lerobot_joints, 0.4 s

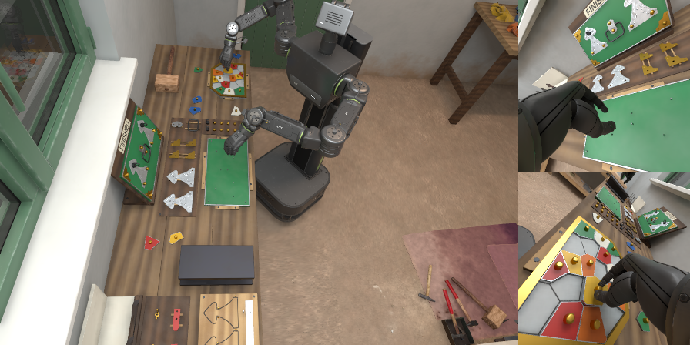R joints 82 139 -111 116 126 -49 -81, 165 -491 39, 2 1 -100, 82 57 2, 1, tips 13 30 104, 13 50 105, 6 37 55, -8 35 49, -18 34 44. L joints 91 26 -93 97 57 -71 67, 577 23 141, 0 0 -100, -98 18 0, 10, tips 13 -24 105, 13 -56 105, 5 -36 62, -8 -34 56, -18 -33 50. Torso joints 666. Base. Camera 1183 661 1251, -46 -36 -81, -73 67 11
{"right_j1.pos": 81.7, "right_j2.pos": 138.7, "right_j3.pos": -110.7, "right_j4.pos": 116.4, "right_j5.pos": 126.4, "right_j6.pos": -49.2, "right_j7.pos": -81.4, "right_grip.pos": 1, "right_thumb_x.pos": 12.7, "right_thumb_y.pos": 30.4, "right_thumb_z.pos": 103.8, "right_index_x.pos": 13.2, "right_index_y.pos": 49.9, "right_index_z.pos": 104.8, "right_middle_x.pos": 5.6, "right_middle_y.pos": 37.3, "right_middle_z.pos": 54.7, "right_ring_x.pos": -8.2, "right_ring_y.pos": 34.6, "right_ring_z.pos": 48.7, "right_little_x.pos": -18.0, "right_little_y.pos": 33.7, "right_little_z.pos": 44.5, "left_j1.pos": 91.2, "left_j2.pos": 26.0, "left_j3.pos": -92.8, "left_j4.pos": 96.6, "left_j5.pos": 57.2, "left_j6.pos": -70.7, "left_j7.pos": 66.9, "left_grip.pos": 12, "left_thumb_x.pos": 13.0, "left_thumb_y.pos": -23.5, "left_thumb_z.pos": 104.6, "left_index_x.pos": 12.7, "left_index_y.pos": -55.6, "left_index_z.pos": 105.4, "left_middle_x.pos": 5.2, "left_middle_y.pos": -36.4, "left_middle_z.pos": 62.3, "left_ring_x.pos": -8.1, "left_ring_y.pos": -33.5, "left_ring_z.pos": 55.7, "left_little_x.pos": -18.3, "left_little_y.pos": -32.7, "left_little_z.pos": 50.3, "t1.pos": 665.9, "forward.pos": 0.0, "left.pos": 0.0, "turn_left.pos": 0.0}

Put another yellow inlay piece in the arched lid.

{"right_j1.pos": 82.6, "right_j2.pos": 138.4, "right_j3.pos": -112.2, "right_j4.pos": 115.7, "right_j5.pos": 126.4, "right_j6.pos": -48.8, "right_j7.pos": -82.3, "right_grip.pos": 0, "right_thumb_x.pos": 13.3, "right_thumb_y.pos": 35.9, "right_thumb_z.pos": 102.3, "right_index_x.pos": 14.0, "right_index_y.pos": 43.4, "right_index_z.pos": 102.7, "right_middle_x.pos": 5.6, "right_middle_y.pos": 37.3, "right_middle_z.pos": 54.5, "right_ring_x.pos": -8.3, "right_ring_y.pos": 34.3, "right_ring_z.pos": 48.8, "right_little_x.pos": -17.7, "right_little_y.pos": 33.8, "right_little_z.pos": 44.6, "left_j1.pos": 91.2, "left_j2.pos": 26.0, "left_j3.pos": -92.9, "left_j4.pos": 96.6, "left_j5.pos": 57.2, "left_j6.pos": -70.7, "left_j7.pos": 66.9, "left_grip.pos": 12, "left_thumb_x.pos": 12.9, "left_thumb_y.pos": -23.7, "left_thumb_z.pos": 104.6, "left_index_x.pos": 12.5, "left_index_y.pos": -55.4, "left_index_z.pos": 105.3, "left_middle_x.pos": 5.1, "left_middle_y.pos": -36.5, "left_middle_z.pos": 62.5, "left_ring_x.pos": -8.1, "left_ring_y.pos": -33.4, "left_ring_z.pos": 55.7, "left_little_x.pos": -18.2, "left_little_y.pos": -32.7, "left_little_z.pos": 50.4, "t1.pos": 665.9, "forward.pos": 0.0, "left.pos": 0.1, "turn_left.pos": 0.0}
